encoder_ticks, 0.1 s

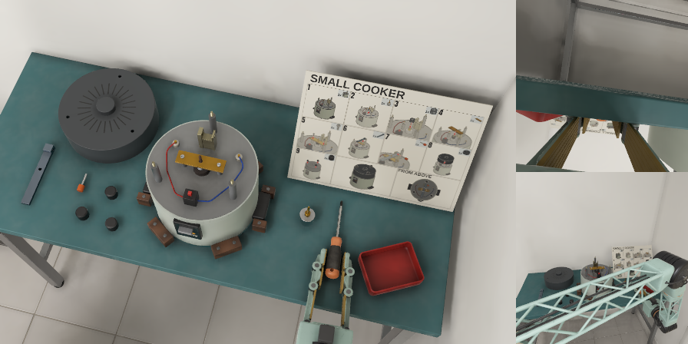R joints 71 82 83 104 82 15, 633 -754 758, 100 6 -7, -6 100 0, 42. Torso joints 146. Base. Camera 168 -679 2141, 43 10 -90, 24 -97 0
2856,2977,2991,3232,2981,2216,42,146,0,0,2048

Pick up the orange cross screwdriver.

2856,2977,2991,3232,2981,2216,2,146,0,0,2048
